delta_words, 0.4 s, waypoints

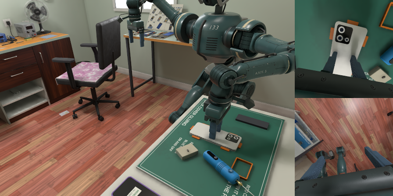R -77 299 1178, 0 100 0, -54 0 84, 110. L 211 463 556, 0 100 0, -60 0 -80, 37. Base. Camera 492, -3 49 87, 100 5 0

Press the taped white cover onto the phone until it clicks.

R left 1 near 2 tipaway 0 L down 2 near 1 close 1 B500500500
